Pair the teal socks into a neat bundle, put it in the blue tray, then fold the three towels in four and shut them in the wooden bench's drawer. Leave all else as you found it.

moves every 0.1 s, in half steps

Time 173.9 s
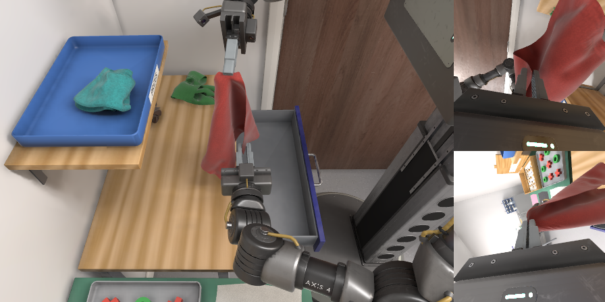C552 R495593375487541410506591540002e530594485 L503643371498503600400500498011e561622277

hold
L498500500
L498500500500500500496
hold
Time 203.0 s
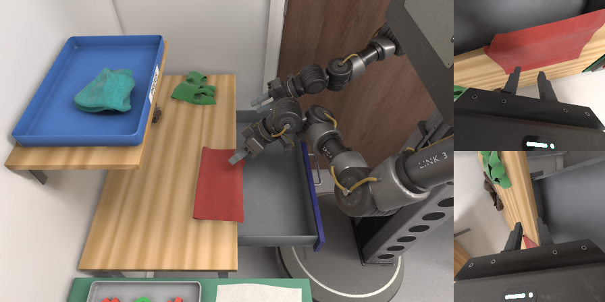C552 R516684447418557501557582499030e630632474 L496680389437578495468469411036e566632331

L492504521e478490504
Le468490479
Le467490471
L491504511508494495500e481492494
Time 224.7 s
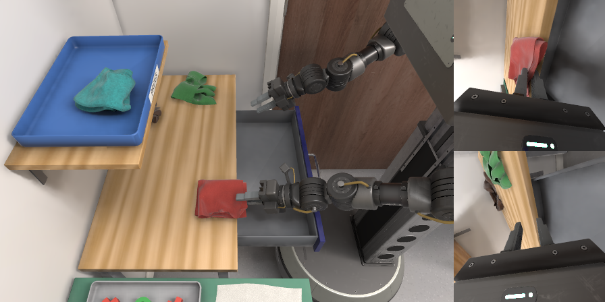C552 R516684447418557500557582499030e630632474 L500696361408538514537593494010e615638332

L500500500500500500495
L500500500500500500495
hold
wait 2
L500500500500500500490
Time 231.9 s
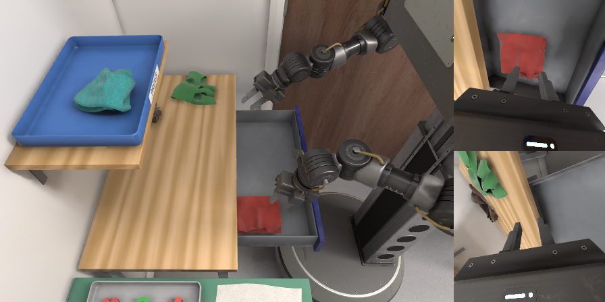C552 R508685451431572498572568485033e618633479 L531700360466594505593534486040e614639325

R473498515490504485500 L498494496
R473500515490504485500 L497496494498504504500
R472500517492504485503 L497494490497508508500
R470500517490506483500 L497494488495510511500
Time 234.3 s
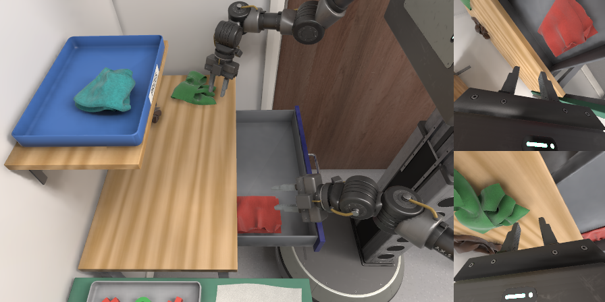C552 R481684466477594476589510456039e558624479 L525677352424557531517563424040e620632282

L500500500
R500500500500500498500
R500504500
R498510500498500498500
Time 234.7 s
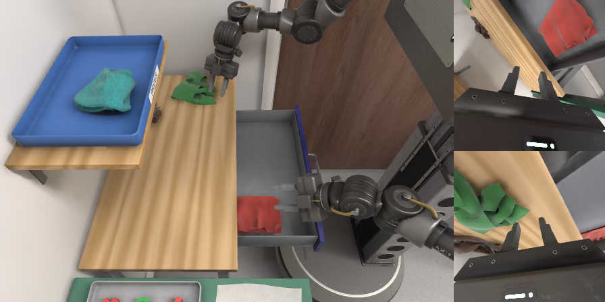C552 R481685466478595476589509456039e558623479 L525677352424558531517563424040e620632283

R496518500498500496500
R494524501498500496500
R496530500498498496500
R496532500500498496500
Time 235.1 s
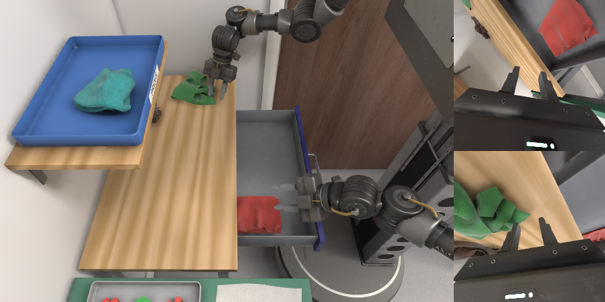C552 R480689466481595474590506456039e556622479 L525677352424558531517563424040e620632283

R494530499500500496500
R494528499498500496500
R496520500498500496500
R496512500500500496497
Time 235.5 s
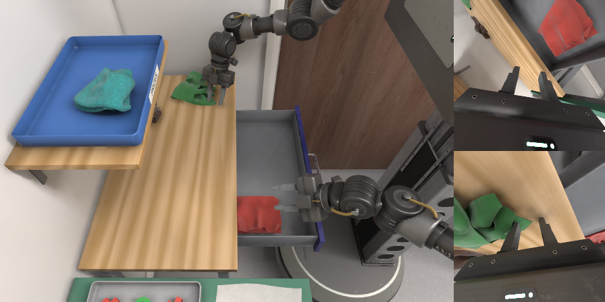C552 R479696466484595473590503456039e552620479 L525677352424558531517563424040e620632283

R496506500500500498500
R498504498500500500494
R498504500
R500504500500500500497
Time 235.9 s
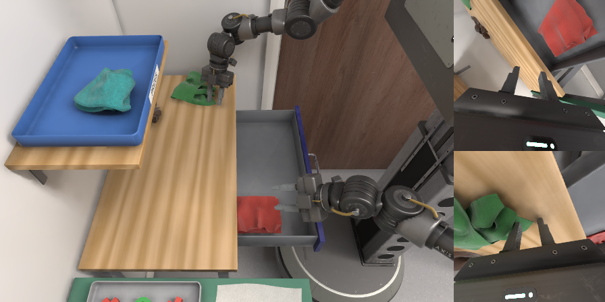C552 R478696467484595473590502456032e551619479 L525677352424558531517563424040e620632283

R498504500
R500504500500500500496
hold
R500504500500500500497
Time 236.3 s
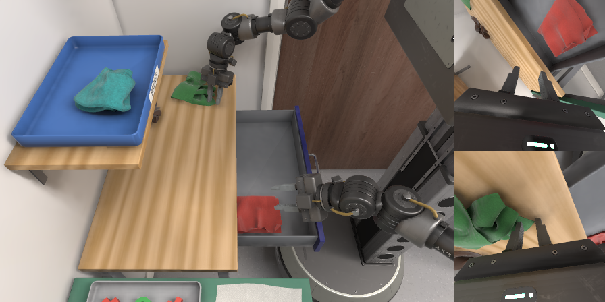C552 R478696467484595473590503456025e551619479 L525677352424558531517563424040e620632283

hold
R500504500500500500497
R498504500
R498504500500502500496
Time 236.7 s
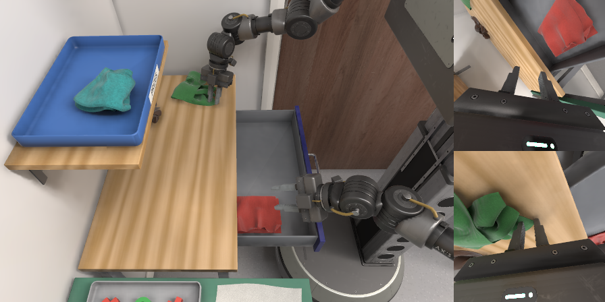C552 R478696467484595473590503456019e551619479 L525677352424558531517563424040e620632283

hold
R500504500500500500496
hold
R500504500500500500497
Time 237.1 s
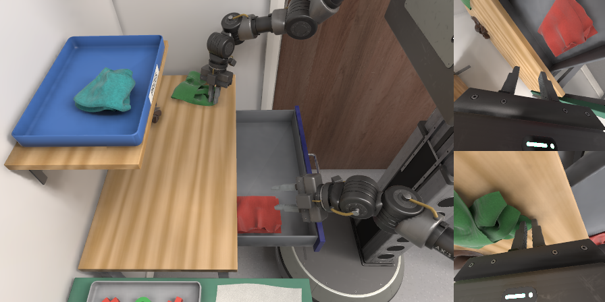C552 R477696467483595474590504456011e551619479 L525677352424558531517563424040e620632283

R498504500
R498504500500500498497
hold
R500504500500500500508
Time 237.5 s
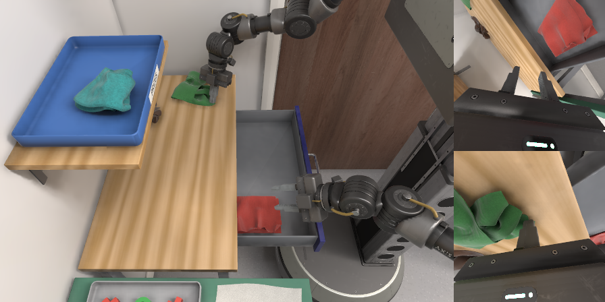C552 R477696467483595474590503456000e550618479 L525677352424558531517563424040e620632283

hold
hold
R500504500500500500495
hold
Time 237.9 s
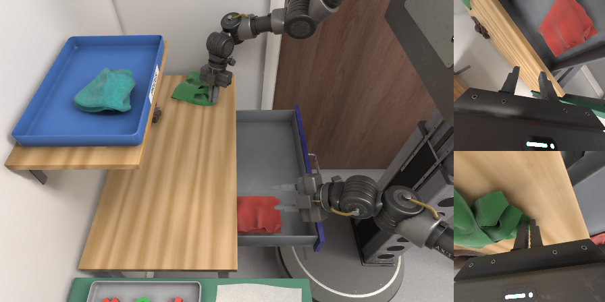C552 R477696467483595474590504456006e551619479 L525677352424558531517563424040e620632283

hold
hold
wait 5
R502498498
R502492498
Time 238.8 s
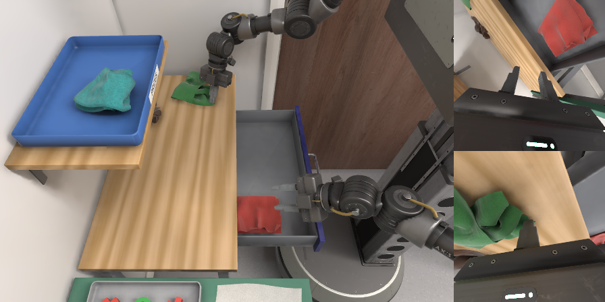C552 R477696467483595474590504456000e551619479 L525677352424558531517563424040e620632283

R502486496
R504482496500500500510
R504486498504500498508
R502492500508498495511
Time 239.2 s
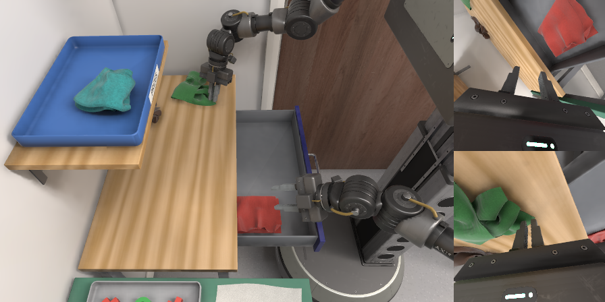C552 R477693467483595475590504456010e551619479 L525677352424558531517563424040e620632283

R502496500510496495500
R502496500511496493513
R504496500515496492500
R504496500515496492506
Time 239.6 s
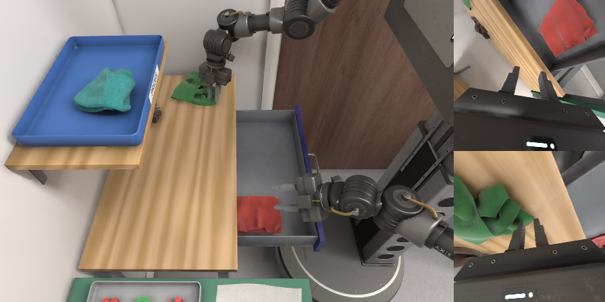C552 R478692467488597481591503458019e549618477 L525677352424558531517563424040e620632283

R504498500515496492500e490500483
R504498502515496492507
R502498500515496492500
R502498502513498493506
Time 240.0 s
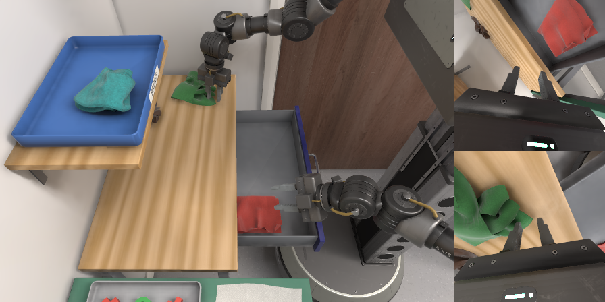C552 R479692467494599492592503461032e547618475 L525677352424558531517563424040e620632283

R502498500511498493500
R502500500510498495500
R500502500506498497500
R500508500
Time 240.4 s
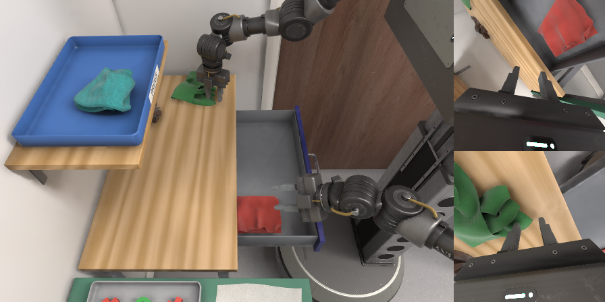C552 R479691467498600500593501463038e545617473 L525677352424558531517563424040e620632283

R500512500
R500518500
R500520500
R500518500
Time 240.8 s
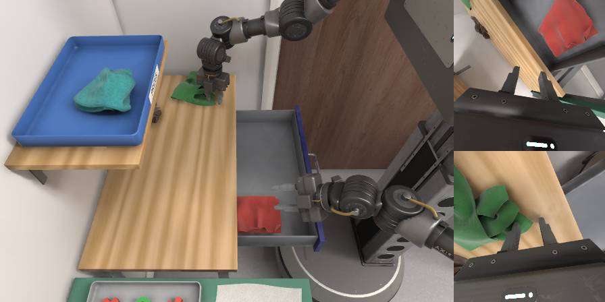C552 R479695467499600500593501463038e545617473 L525677352424558531517563424040e620632283

R500514500
R500510500
hold
hold
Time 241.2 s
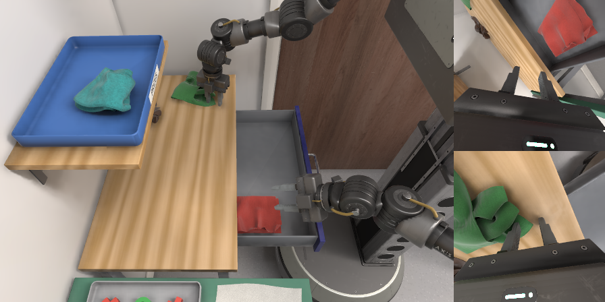C552 R479697467498600500593502463038e545617473 L525677352424558531517563424040e620632283

hold
R502504500500500500497
R502504500500500500494
R500504502
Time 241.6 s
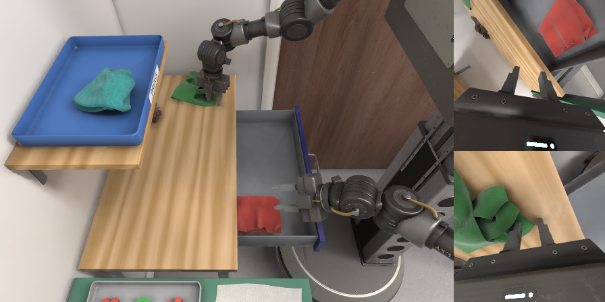C552 R478697467498600500593502463032e545617473 L525677352424558531517563424040e620632283

R500504502500500500496
R498504502
R500504500500500500497
R498504500
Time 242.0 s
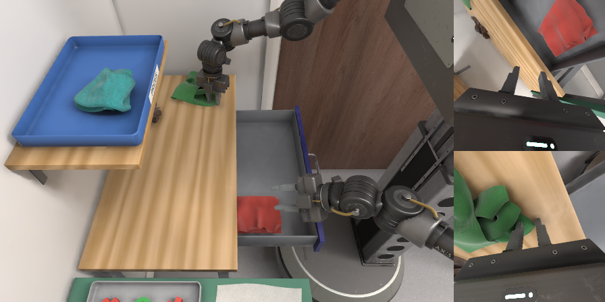C552 R478697467497600501593503463025e545617473 L525677352424558531517563424040e620632283

R498504502500500500497
hold
R500504500500500502496
R498504500
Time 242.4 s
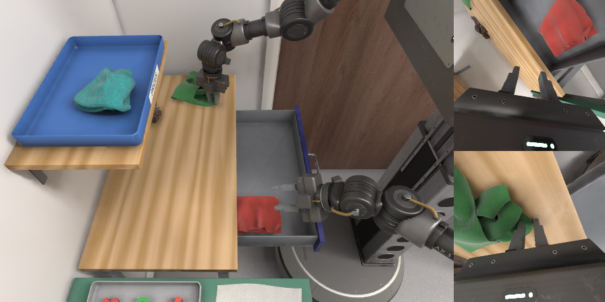C552 R478697467496600501593504463018e545617474 L525677352424558531517563425040e620632283

R498504500500500500497
R498504502500500500500
R500504500500500500497
R498504502
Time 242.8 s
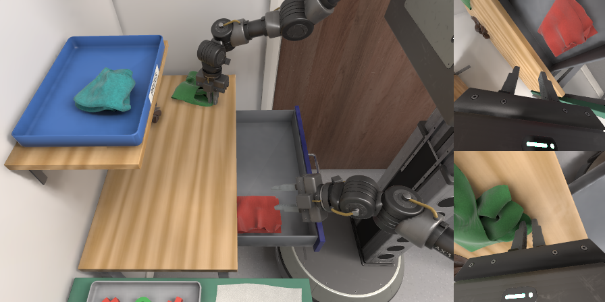C552 R477697467496600501593504463011e545617474 L525677352424558531517563425040e620632283

R498504500500500500496
R498504502
hold
R500504500
hold
R498504500500500500495
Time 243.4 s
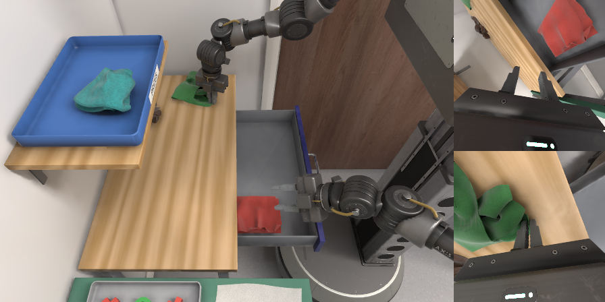C552 R477697467496600501593505463005e545617474 L525677352424558531517563425040e620632283

hold
hold
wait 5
R502500498498496502500 L496494500497508506500
R503496492496494504500 L494488499494518515500
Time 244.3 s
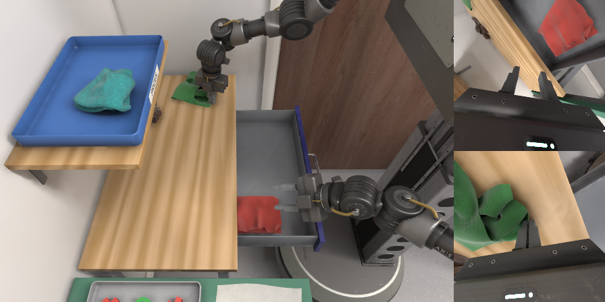C552 R476697467495600501593505464002e545617474 L524676352424557532515563424040e619632282

R504490485496492504500 L491484493492522519500
R506482477496492504500 L491482491490522519500
R507476471497490506500 L491480489490522519500
R506472467495488509500 L491480489490524521500
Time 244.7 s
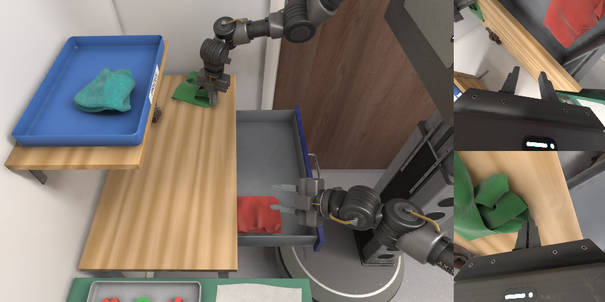C552 R477693463491600498595508470002e549620474 L522673351422548541494558419040e616629273

R508472463495488507500 L491482487492522521500
R508470461495488507500 L490482485492522519500
R508468463495488509500 L491480487490522519500
R506468463495488509500 L490478485490522519500
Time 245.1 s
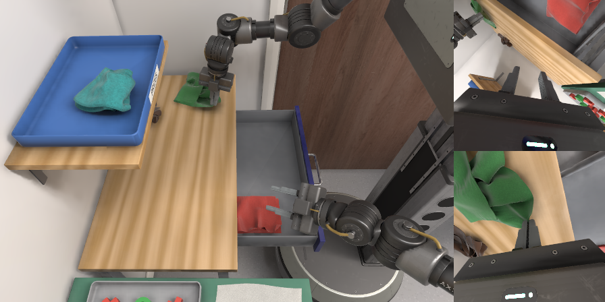C552 R479687455485599494597513478002e552623471 L520668348423540550472550418040e611624264

R506468463495486509500 L493480487492522519500
R506466461493482511500 L494478487492524519500
R503464457491480513500e509504505 L496480486494522517500
R503460455492480515500e501484546 L496480486494522517500
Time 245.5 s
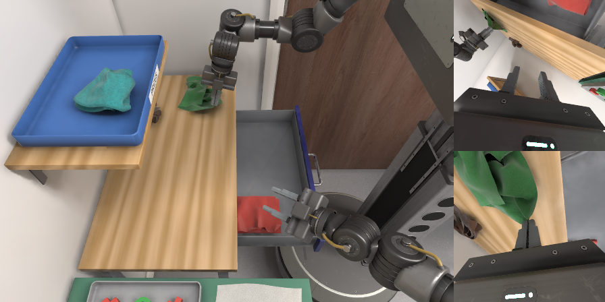C552 R480679447478597487597521489002e554624470 L519664345428533561452540422040e606619256

R505460455492478515500e497476561 L497480488494522517500
R507460453489478513500e498478551 L499480490494520517500
R507458451489478513500e496482539 L499480494496518515500
R506454449490476515500e496480537 L501482494497520512500
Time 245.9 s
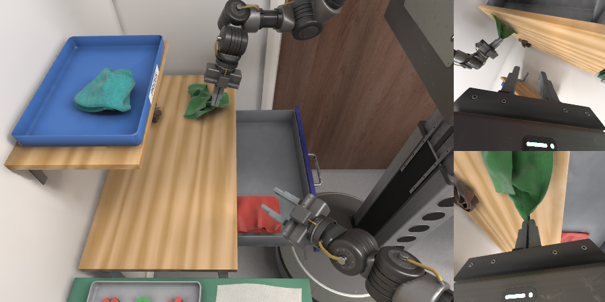C552 R481670437470593477595531502002e554620480 L519660343434528570437530428040e602614250

R506452449490476515500e494480535 L504482496499518512500
R504450449490476515500e490476535 L506484499499518512500
R505452453490476515500e488472536 L506486503499518510500
R505452455490478515500e488470534 L504486504499518510500
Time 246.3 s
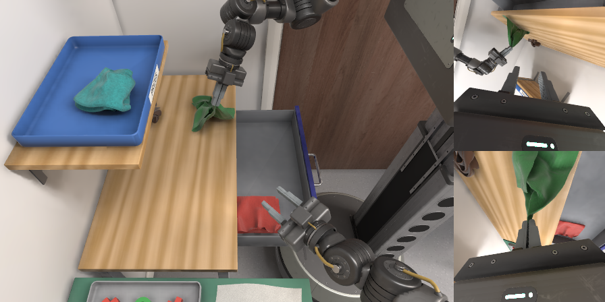C552 R482660426465587465589542516002e552615488 L520656342442523578426524438040e598610247

R507450453490478515500e489474527 L504486502499516510500
R507448453490476515500e492484515 L502488500499516510500
R507446453490474517500 L502488498499518510500
R507444453490476517500 L500488496499518510500
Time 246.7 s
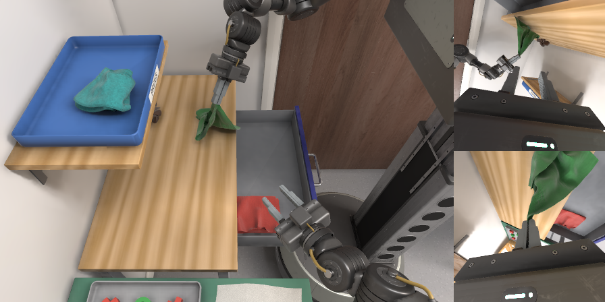C552 R484649416462580453580553527002e550611491 L520654342450519585417517447040e594607245

R507440453490476517500 L499488494499516510500
R507440455490474517500 L499488494499516510500
R507442455490474517500 L499488494501514510500
R507442455490476517500 L497488490501514510500
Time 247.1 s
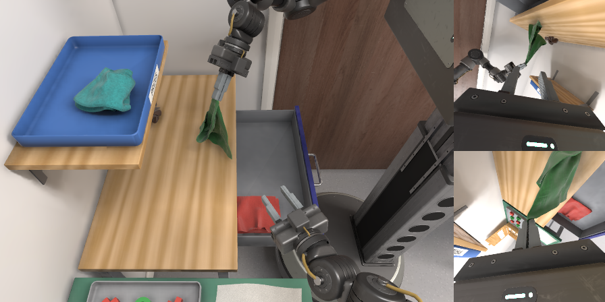C552 R485638407462573442568564536002e548610490 L520651341458516589411511456040e590605243

R508442459490476515500 L495488489501514508500
R508444461490476515500 L495486489501514508500
R508448463492478515500 L495488489501512508500
R508452465492480515500 L495488489501510506500
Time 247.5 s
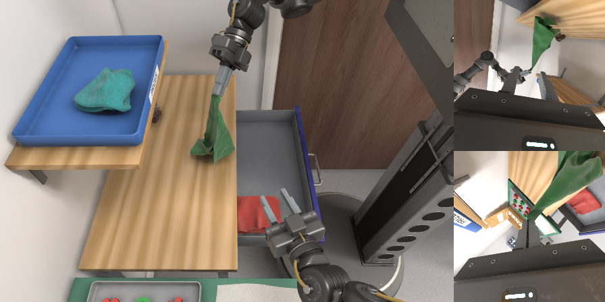C552 R487625398466563430552574542002e544608489 L519649339467513594406505466040e586602242

R510452467491480513500 L495486489503508506500
R509454469493482513500 L495488489503508506500
R509454469493484511500 L495488490503508506500
R510454467493484511500e481484492 L495490490500506504500
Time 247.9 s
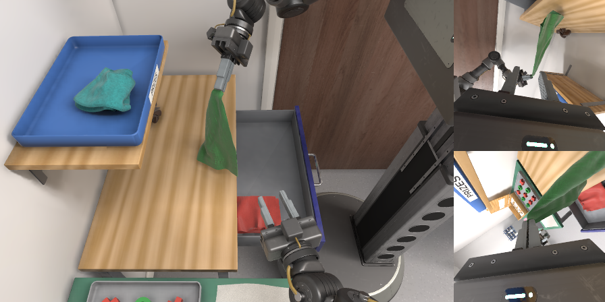C552 R489615391470556423539581544001e541606486 L518646336472510596404502472040e584600241

R511454469493484511500e478476500 L495492492500504502500
R513456468493484511500e478478498 L495492494502504502500
R513456470493484511500 L498494496502504502500
R511456471493484511500 L500496498500502502500
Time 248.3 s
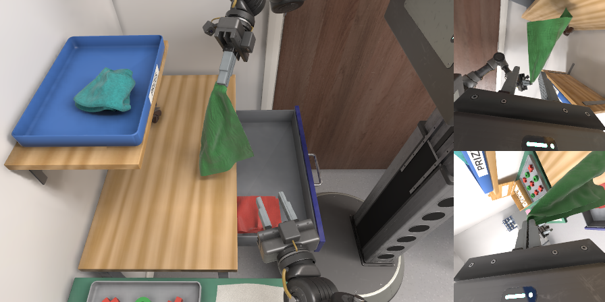C552 R491606384475550417528586544001e536602485 L517644335475509596403500475040e582600240

R511458473493484511500
R511462475495486511500
R512466479495486509500
R510468479495488509500 L500500500
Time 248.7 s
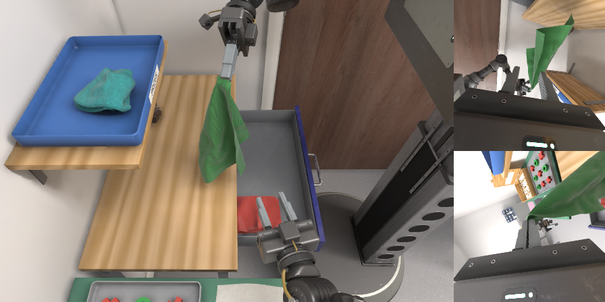C552 R493598379480546413518589543001e532600482 L517644335475509596403500475040e582599240

R506474483495488509500
R505480487495490509500
R505486491495490507500
R503490494496492504500
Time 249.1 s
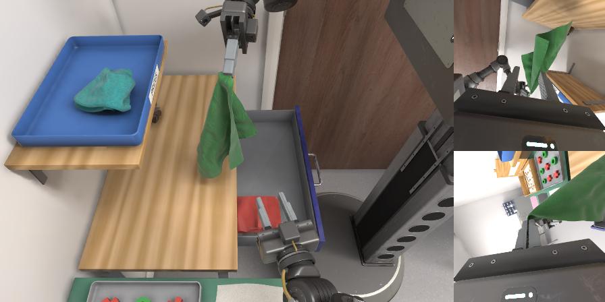C552 R495593375485541410508591540001e531599481 L517644335475509596403500475040e582599240

R502494498498494504500
hold
hold
hold
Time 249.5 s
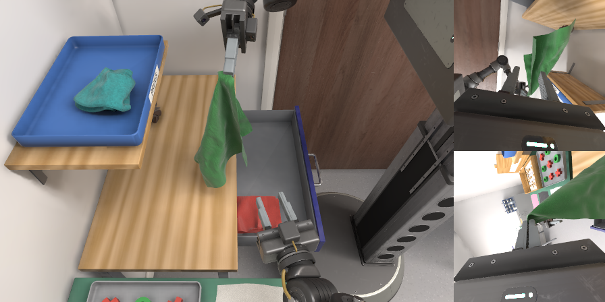C552 R495592375487540409506591540001e531598480 L517644335475509596403500475040e582599240

hold
hold
hold
hold
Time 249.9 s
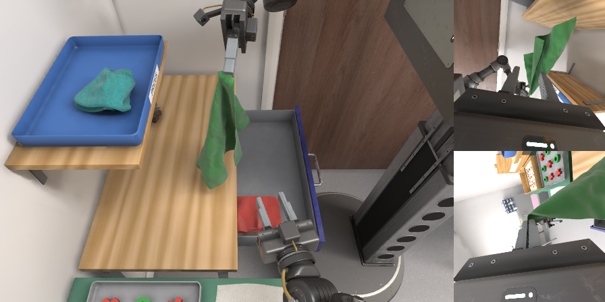C552 R495592375487540410506591540001e531598480 L517644335475509596403500475040e582599240

hold
hold
hold
hold
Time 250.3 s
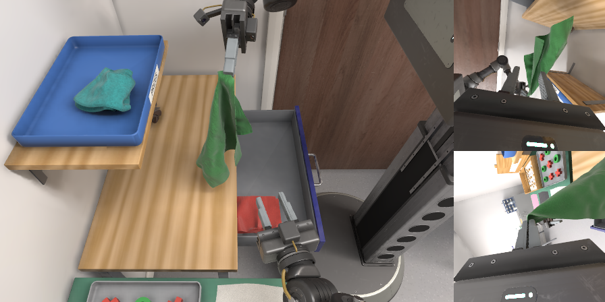C552 R495592375487540410506591540001e531598480 L517644335475509596403500475040e582599240

hold
hold
hold
hold
